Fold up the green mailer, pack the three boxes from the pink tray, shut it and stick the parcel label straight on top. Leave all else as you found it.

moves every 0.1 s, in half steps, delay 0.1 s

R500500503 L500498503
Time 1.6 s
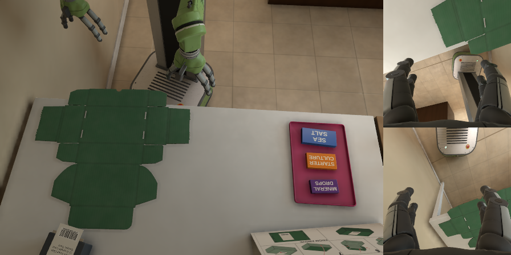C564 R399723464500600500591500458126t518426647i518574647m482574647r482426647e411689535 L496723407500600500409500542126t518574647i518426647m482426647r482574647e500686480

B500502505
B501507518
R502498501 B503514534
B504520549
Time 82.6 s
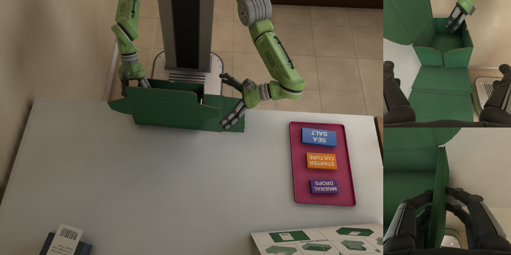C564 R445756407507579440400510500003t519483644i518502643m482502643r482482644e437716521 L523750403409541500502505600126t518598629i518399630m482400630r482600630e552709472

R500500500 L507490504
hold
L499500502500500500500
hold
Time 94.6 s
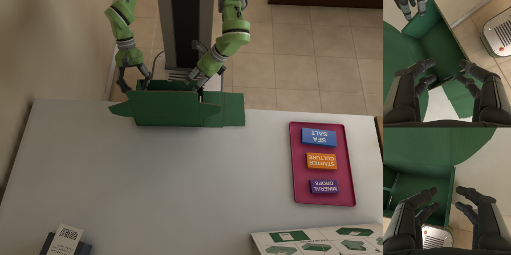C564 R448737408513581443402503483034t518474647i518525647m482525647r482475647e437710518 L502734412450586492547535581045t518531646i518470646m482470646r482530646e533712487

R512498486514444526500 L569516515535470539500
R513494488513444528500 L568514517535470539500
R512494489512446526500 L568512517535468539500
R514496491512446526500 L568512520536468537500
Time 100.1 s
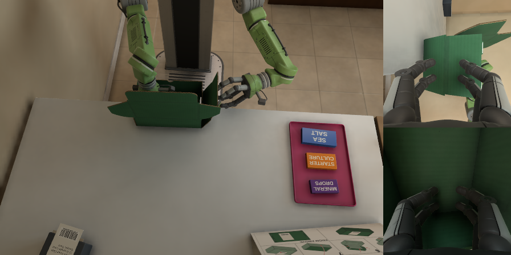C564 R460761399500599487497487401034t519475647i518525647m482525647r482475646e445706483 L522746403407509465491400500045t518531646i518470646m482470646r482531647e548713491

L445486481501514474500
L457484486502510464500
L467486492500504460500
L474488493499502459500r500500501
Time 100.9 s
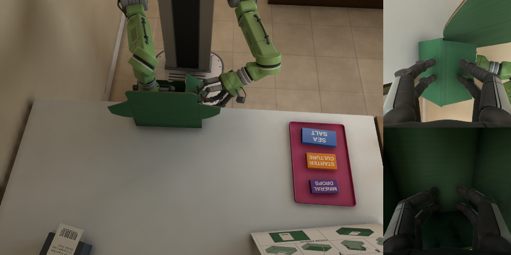C564 R460761399500599487497487401034t518475647i518525647m482525647r482475647e445706483 L507742399420554474444417502045t518531646i518470646m482470646r482530647e541706490

L484500500493492459500
Rt500497501e500506506 L485502502492490461500e479506530
L485502502489492461500
L486504504489492461500
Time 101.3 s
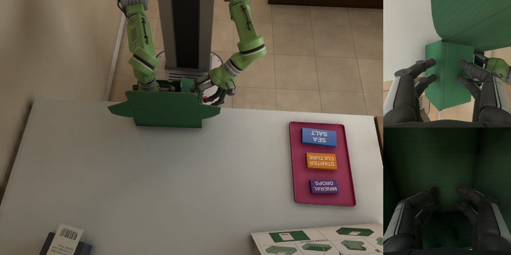C564 R460761399500599487497487401034t518475647i518525647m482525647r482475647e445706483 L505743399440573466422437503045t518531646i518470646m482470646r482531646e537706495

L487506502487492460500
L487508502487494460500r500501501
L488510505487494460500
L488510505486494461500
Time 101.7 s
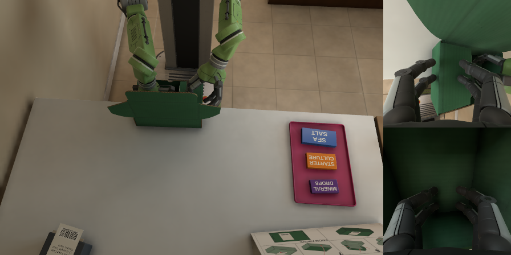C564 R460761399500599487497487401034t518475647i518525647m482525647r482475647e445706483 L503743399465583456407463503045t518531646i518470646m482470646r482531647e533706501

L489518506486496461500
L491528511485498463500r500499500
L504536514484498470500
L520542517484498478500
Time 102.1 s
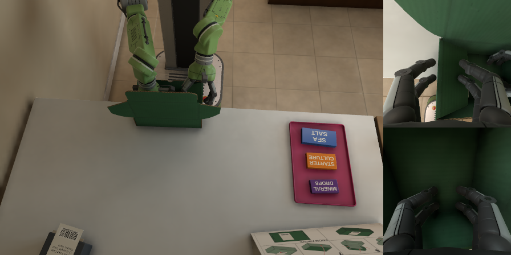C564 R460761399500599487497487401034t518475647i518525647m482525647r482475647e445706483 L502747400489583446401489504045t518531646i518470646m482470646r482532647e531709505

L540544522487498491500
L551540521492498503500r500496499
Rr500495501 L536526513495500506500
L516512506i500501500m500501500r500494499
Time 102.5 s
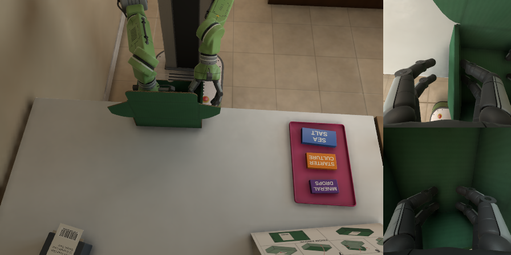C564 R460761399500599487497487401034t519475647i518525647m482525647r482475647e445706483 L509754403493579439400493503047t519533647i518470646m482470646r482538647e534713515

Rt499496501 Lt500493499i500507499m500507499r500488498
L507510504t500489498i500512497m500512497r500482497
Rr500495502 Lt500485497i500517496m500517496r500476495
L505512504504502498500t500478493i500524491m500523491r500465490
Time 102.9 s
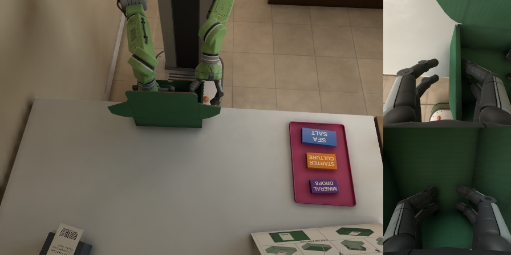C564 R460761399500599486497486401034t518475646i518525647m482525647r482475646e445706483 L509754404492578438400492503038t519532646i518478645m482478645r482537647e535713516

Rt500497501 L502512501504504498500t500474491i500525489m500525489r500460486
L500512500503506500500m500518492
R496516505 L498510499503506500500t500480493i500516493m500518492r500465486
L496510499503506500500i500518492
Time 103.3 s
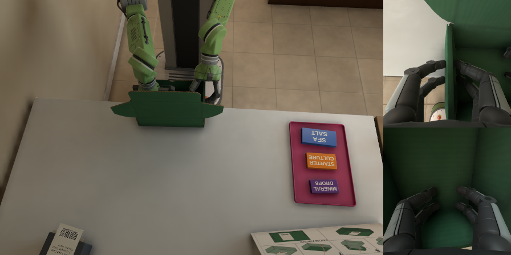C564 R460761399500599486497486401034t518475646i518525647m482525647r482475646e445706483 L508755404489578439401491506011t519519643i518492640m482491640r482525645e535713516

L493512499503506500500t499483494m500520491r500467487
L490514496503508500500i500521490m500521490
L487514497504508501500i500522489m500522489r500472488
Rt500496502
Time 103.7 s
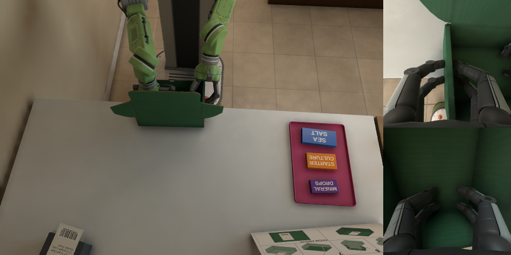C564 R460761400500599486497486401034t518475646i518525647m482525647r482476646e445706483 L507755403487578439401491510007t519514643i518491641m482491641r482517644e534713515

Rr500494502 L489514498r500481491
L490512499502502501500r500485493
Li500520489m500520489
Lr500485494
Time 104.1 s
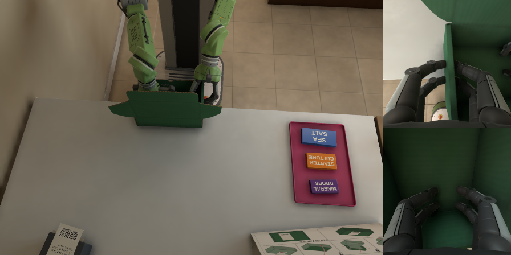C564 R460761399500599486497486401034t518475647i518525647m482525647r482475647e445706483 L507755403485579440401490511003t518512643i518493640m482493640r482512643e534713515

Rt501495501 Lt500490496
Li500520489m500520489
hold
Lr500485494
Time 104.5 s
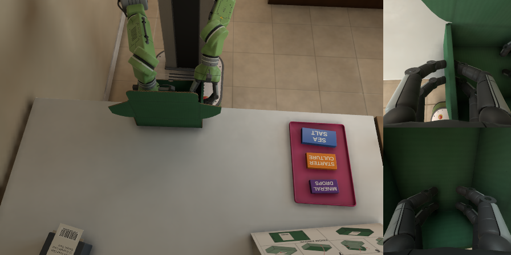C564 R460761399500599486497486401034t518475647i518525647m482525647r482474647e445706483 L507755403485579440401491512004t518513643i518493640m482493640r482512643e534713515

Li500520489
R500510503500498500500 Lt500492497i500516492m500516492r500489496
R503474505498490499500r500496501 Lt500495498i500511495m500512495r500494498
R510436506495480496500 Lt500498500i500508497m500508497r500498500
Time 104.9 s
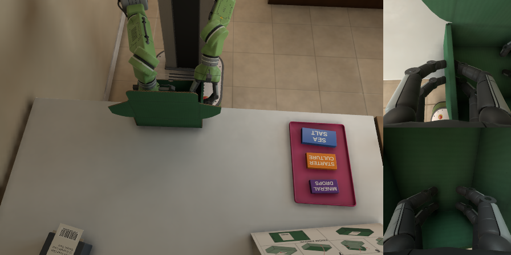C564 R460761400499599487499487401036t519473647i518525647m482525647r482473647e445706483 L506755403485579440401490512004t518513643i518493640m482493640r482513643e534713515

R519428509491464495500t500501499r500501499 Lt500499500i500505498m500505498r500499500
R528448514491448495500t500503499r500504499 Lt500499500i500504499r500500501
R533460513491438495500t500504499 Lt500500499m500504499r500500501
R533464513490438494500 Lt500500499i500503499m500502499
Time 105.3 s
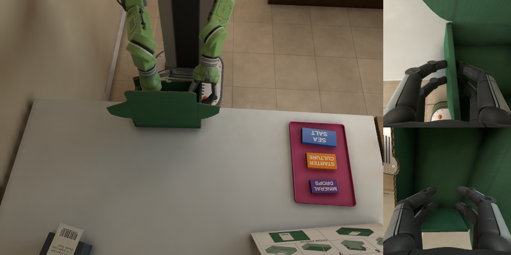C564 R465748402508598482529481406036t519473647i518525647m482525647r482473647e445704486 L506756403485579440401490512006t518515644i518494640m482494640r482516645e534713514

R533466513491438492500 Lt500501500i500502499r500500499
R533468511491438492500 Lt500495500i500506499m500505499r500495499
R533474499490438496500
R533482489487438499500 Li500505499m500504500
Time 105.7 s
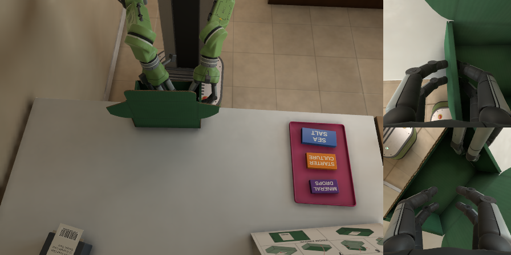C564 R473741403521596481567472431034t519475647i518525647m482525647r482474647e444703488 L506756403485579440401490512005t518516645i518495640m482495640r482517645e534713515

R535492475483440501500 Lm500504499
R535498467482440503500
R536498462482440503500 Lt500496499
R542500465482444503500
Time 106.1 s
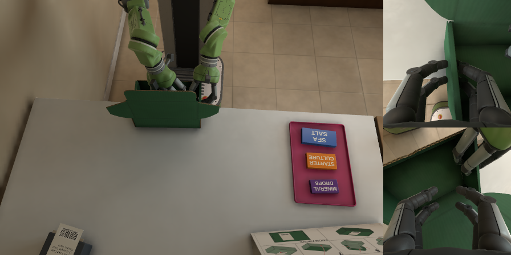C564 R481739397528594481590468471034t519475647i518525647m482525647r482474647e446703482 L506756403485579440401490512005t518516646i518495641m482495640r482517646e534713515

R563504470485456502500
R579506479489470501500
R558504492493486502500
Lm500503499
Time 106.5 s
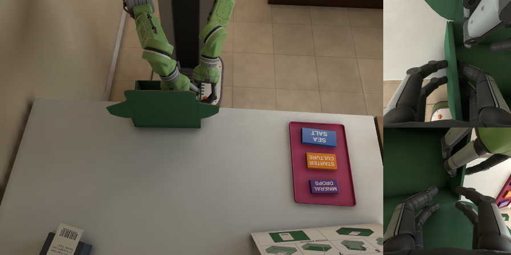C564 R495740391532593482595468502034t519475647i518525647m482525647r482474647e452701475 L506756403485579440401490512005t518516646i518495641m482495640r482517646e534713515

hold
hold
hold
hold
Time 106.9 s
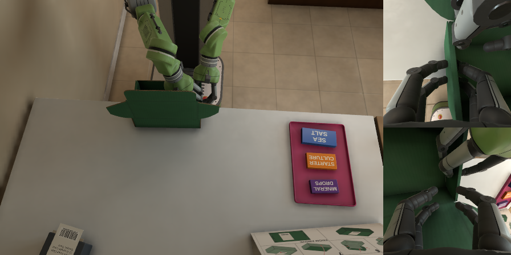C564 R495740391531593481595469502034t519475647i518525647m482525647r482474647e453701475 L506756403485579440401490512005t518516646i518495641m482495640r482517646e534713515

hold
R497500500
hold
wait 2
R506508500501498498500e501490498 Le500488497
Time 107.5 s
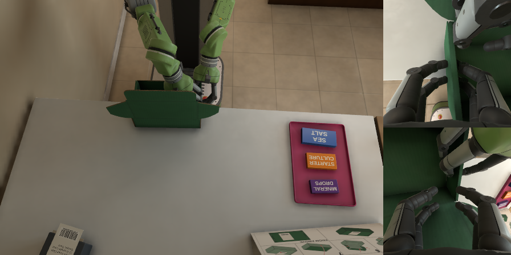C564 R495740391531593481595468502034t519475647i518525647m482525647r482474647e453701475 L506756403485579440401490512005t518516646i518495641m482495640r482517646e534713515

R511516496e503492497
R507520498498498499500e501502498
R500520503e499512502
R496518502
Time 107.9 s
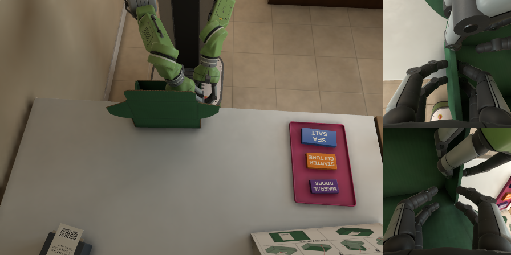C564 R497743390533593481595468504034t519475647i518525646m482525647r482474647e453701474 L506756403485579440401490512005t518516646i518495641m482495641r482517646e534712515

R496524502
R495530503i500499501
R495536503
R496536502i500497502
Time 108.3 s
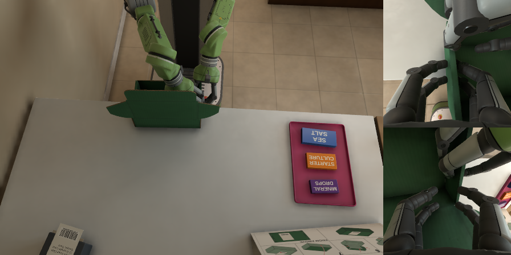C564 R496744390535592481594466504037t519475647i518528645m482525647r482474647e452702474 L506756403485579440401490512005t518516646i518495641m482495641r482517646e534712514

Ri500495503
R497534503i500493503
Ri500492503
Ri500491503
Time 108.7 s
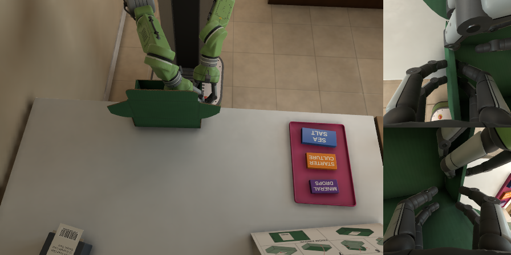C564 R496744390536591481593464504040t519475647i518530645m482525647r482474647e452702474 L506756403485579440401490512005t518515646i518494641m482495641r482517646e534712514

Ri500490503
Ri500489502
Ri500488502
Ri500487501
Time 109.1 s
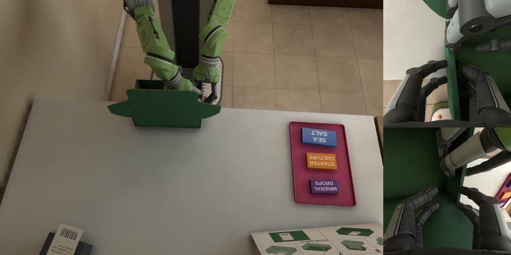C564 R496744390536591481593464504039t519475647i518530647m482525647r482474647e452702474 L506756403485579440401490512005t518515646i518494641m482495641r482517646e534712514

R500522503i500487501 Lt500494498i500511495m500509496r500491497
R503504503i500487501 Lt500493497i500512494m500510495r500490496
R502484501i500488500 Lt500492497
R496466502 Li500510495
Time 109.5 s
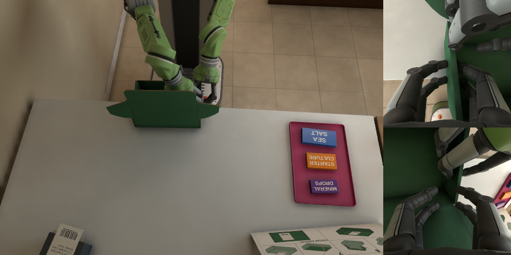C564 R497743391535592482594465504032t519475647i518523649m482525647r482474647e452701474 L506756403485579440401490512004t518516646i518496640m482496640r482516646e534712514

R485460502503514503500i500498498 L505502491m500508496
R468474503510534501500i500506499 L510500477i500509496
R457486497514546499500i500508499 L516498461
R458488490515550498500i500507500 L520496451
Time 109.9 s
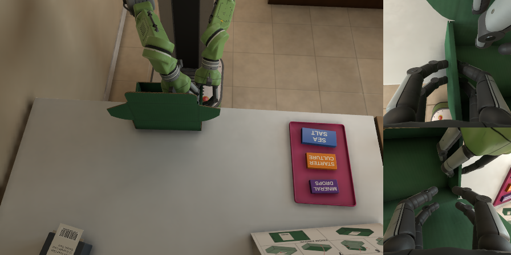C564 R492737391530593481593467486029t519475647i518520647m482525647r482474647e452698474 L507756399485579441401490512004t518516646i518496640m482496640r482517646e534712512

R462488483515552498500 L523496443500502500500
R463490475515552498500i500502500 L524496439
R464490468515550495500 L526496435t500493497i500508496m500507496r500492497
R464490463514550493500 L527498433t500491497i500510495m500509496r500491497
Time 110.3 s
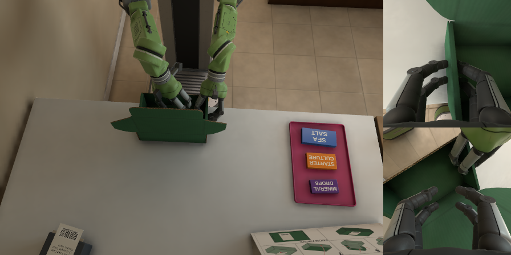C564 R483735386525595481580469449034t519475647i518525647m482525647r482474647e450693472 L512756386484579441401490513004t518516646i518496640m482496640r482517646e532712501

R459492456511552494500 L528496432498502499500
R459494450511552494500 L528496432
R457494446509552492500 L528498432
R454494446508552494500 L526498435
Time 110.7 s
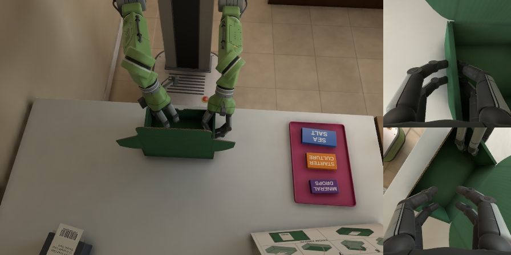C564 R475734375523595481552472420034t519475647i518525647m482525647r482474647e448686464 L518756371484579441402490515004t518516646i518496640m482496640r482517646e533710486

R451496449508552494500 L524498439500500500500
R449496455508552491500 L522498445500502500500
R446496461508552491500 L521500452
R444496470507550492500 L517502459t500492497i500508496m500507496r500492497
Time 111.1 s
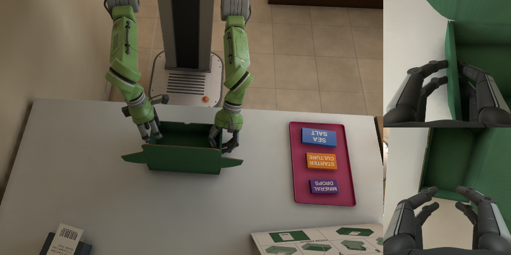C564 R464733364521596480515476404034t519475647i518525647m482525647r482474647e444678455 L523756357483580442402490516004t518516646i518496640m482496641r482517646e534705472

R459496483504536495500 L511504475t500491497i500510495m500509495r500490497
R480498496501518498500 L505502491
R496498502500504500500
hold
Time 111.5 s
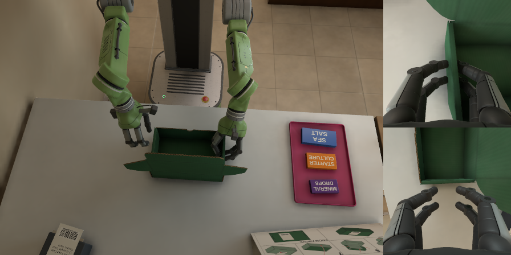C564 R457733360520596479493480402034t519475647i518525647m482525647r482474647e440674451 L525756352483579442402490516004t518516646i518496640m482497640r482517646e535703466

Lt500491496i500509495m500508495
Lt500496499i500504498m500504498r500495499
Lt500501500i500500501m500500501r500500501
R500498503 Li500499500m500499500r500501500
Lt500501500i500498500m500498500r500502500
Lt500502500i500498500m500497500r500502499
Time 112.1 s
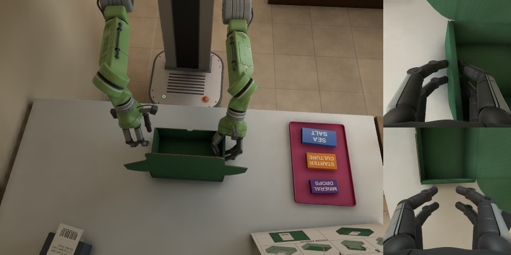C564 R457733360520596479494479402034t519475647i518525647m482525647r482474647e441674451 L525756352483579442402490515007t518518647i518495641m482496641r482519647e535703466

Lt500503499i500496500m500496500r500503499
Lt500509500i500486504m500485504r500508500
Li500483505m500483505r500508500
Li500484504m500484504r500506500
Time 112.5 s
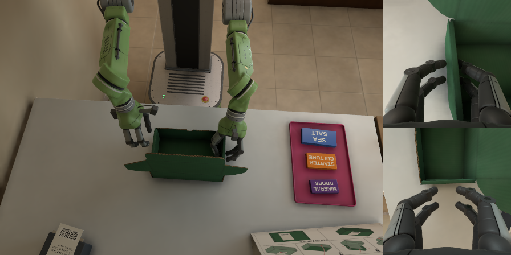C564 R457733360520596479494480402034t519475647i518525647m482525647r482474647e441674451 L525757352483579442402490515021t518524646i518487643m482487643r482524646e535703466

Li500489502m500489502
Li500494501m500494501
Li500496501m500496501
hold
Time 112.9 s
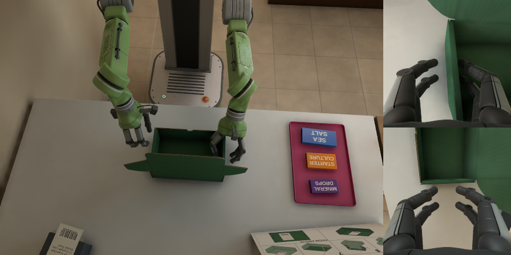C564 R457733360520596479494479402034t519475647i518525647m482525647r482474647e441674451 L525757352483579442402490515038t518528647i518474646m482473646r482528646e535703466

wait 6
L499498504
hold
L499498504
hold
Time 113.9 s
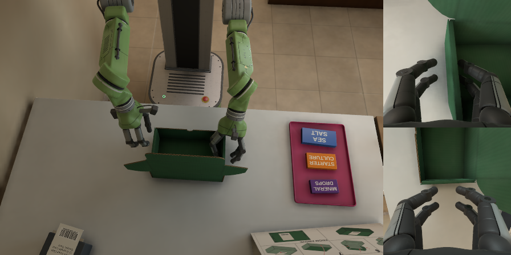C564 R457733360520596479494479402034t519475647i518525647m482525647r482474647e441674451 L525756352483579442402490515039t518528647i518473646m482473646r482528646e535703466

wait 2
R499492504 L500492503
R499478504e500480497 L500478503e500482497
R499462504e498464496 L500464503e500466497
R499454504e498456496 L499454504e501458496
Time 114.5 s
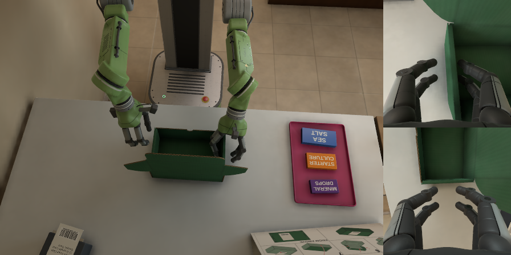C564 R457730360520596479494480402034t519475647i518525647m482525647r482474647e441672451 L525753352483579442402490515039t518528647i518473646m482473646r482528646e535702467

R499458504e500458494 L499458504e501458496
R499468504e500462494 L499468502e500462494
R500484503e500478497 L499484502e500476494
hold
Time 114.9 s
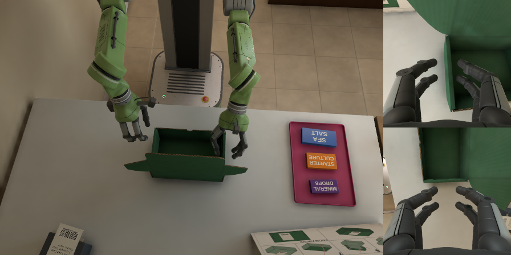C564 R457722360520596478494479402034t519475647i518525647m482525647r482474647e440664451 L525746352483579442402490515039t518528647i518473646m482473646r482528646e535693467

hold
hold
R499496504
R494496510t500501500i500499500m500499500r500502500 L499490504t500503500i500497500m500497500r500503500
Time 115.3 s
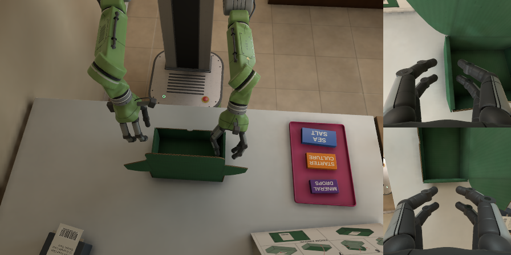C564 R457722360520596479494479402034t519475647i518525647m482525647r482474647e441663451 L525746352483579442402490515039t518528647i518473646m482473646r482528646e535693467

R465498533498500496500e478540526 L495454506498500499500t500509500i500491500m500491500r500508500
R433500561499500492500e461562551 L492420509498504496500t500514500i500486500m500486500r500514500e497486500
R417502576501500490500 L496430510499522492500i500488500
R414502576501498490500 L505464510500538484500m500492500
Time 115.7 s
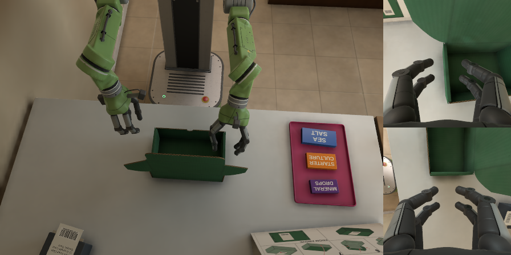C564 R448722368523595478493479403032t519476647i518524647m482524647r482476647e436671458 L524735353483579441402492519059t518538647i518463646m482463646r482537647e535691468

R418504575501498490500 L513486506503544481500
R420504573501498490500 L517492505503546481500
R420504573501498490500 L520492504503548481500
R420504573502498491500 L517492505502548480500
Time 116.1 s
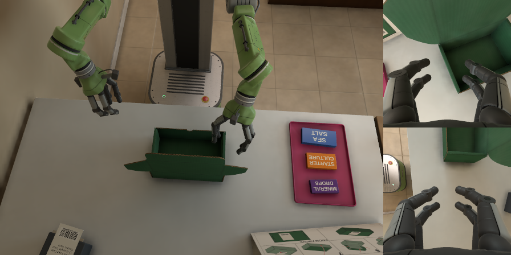C564 R431723384530593477492478403032t519476647i518524647m482524647r482476647e427679472 L527733354476583450413505550068t518542647i518458646m482458646r482542646e537688464

R418502575502498491500 L516490506502546480500
R417502576501498490500 L515492508503546481500
R416504575501498490500 L515492508503546481500
R422504570501500493500 L516492506500546482500
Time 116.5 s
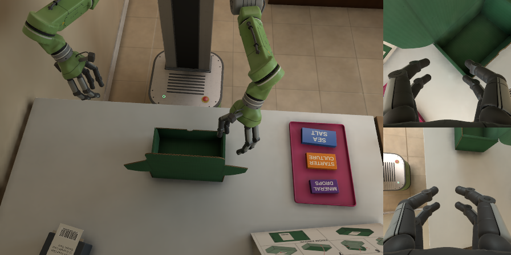C564 R414723400536590477492478403032t519476647i518524647m482524647r482476647e420681484 L530731355472587460438515577068t518542647i518458646m482458646r482542646e540683458

R453502544501500496500 L514492505500546482500
L514492505503546481500
L516492506503546481500
R502498501 L516494506502546480500
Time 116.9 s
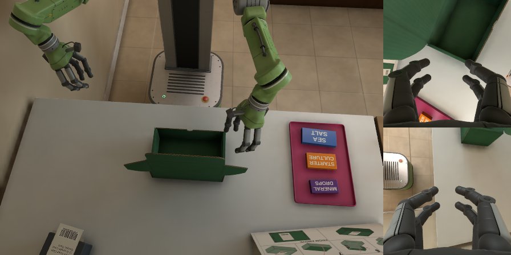C564 R405724407539589477491478403032t519476647i518524647m482524647r482476647e417682489 L533730357473592471470521593068t518542647i518458646m482458646r482542646e542678452

R500498503 L518494510502546480500
L523494520503542481500
Re498506496 L537502549506528484500
L552514575508514485500
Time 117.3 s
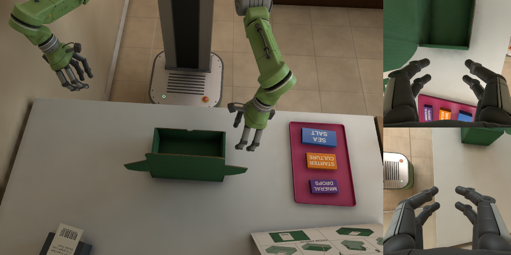C564 R405724407539589477491479403032t519476647i518524647m482524647r482476647e417681489 L538729360478596481505521598068t518542647i518458646m482458646r482542646e543674448

L558520586508506488500
L558520586509502489500
L558520586511502491500
L558520586511502491500
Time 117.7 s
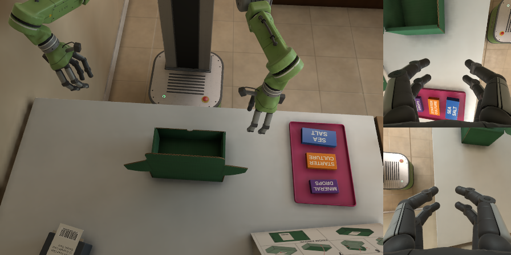C564 R405724407539589477491479403032t519476647i518524647m482524647r482476647e417682489 L551734377486598487511515598068t518542647i518458646m482458646r482542646e545681460

L558522586509502489500
L558522586509502489500
L559520587509502489500
L558520586511502491500
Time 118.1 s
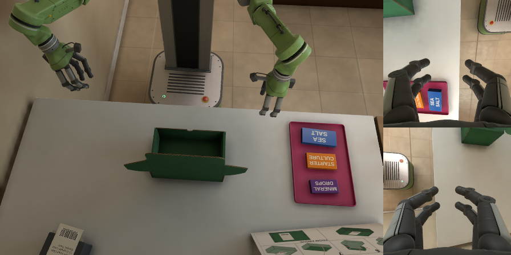C564 R405724407539589477491479403032t519476647i518524647m482524647r482476647e417682489 L564738395493599493515508599068t518542647i518458646m482458646r482542646e547687472

L557520587511502491500
L555520580509500489500
L534512552507500492500
hold
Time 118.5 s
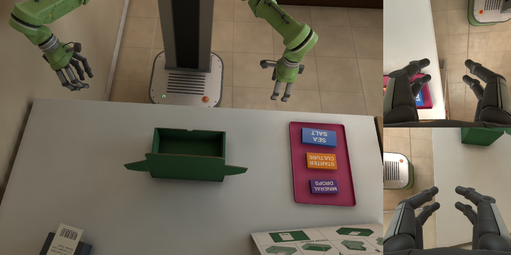C564 R405724407539589477491479403032t519476647i518524647m482524647r482476647e417682489 L576743412500600499516501599068t518542647i518458646m482458646r482542646e548691483

hold
hold
hold
hold
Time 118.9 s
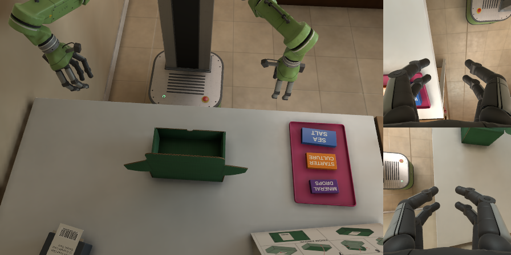C564 R405724407539589477491479403032t519476647i518524647m482524647r482476647e417682489 L576743413500600500517500599068t518542647i518458646m482458646r482542646e548691484

R500498506
hold
R500498503
hold
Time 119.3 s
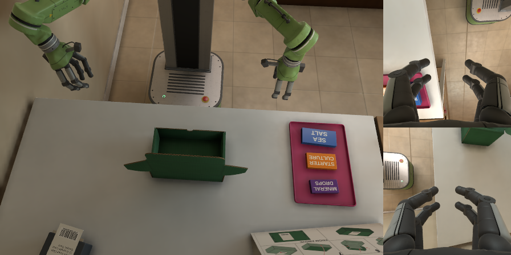C564 R405724407539589477491479403032t519476647i518524647m482524647r482476647e417682489 L576743413500600500516500599068t518542647i518458646m482458646r482542646e548691484

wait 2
B505505500
B515513501
B526522502
B536529503
